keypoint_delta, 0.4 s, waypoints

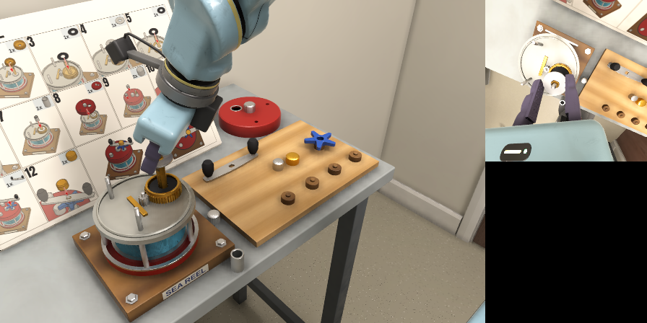R -104 293 436, -41 91 11, 24 -1 97, 35. Camera 449, -1 59 81, 100 1 0

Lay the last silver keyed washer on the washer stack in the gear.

R499511500509500534492500467
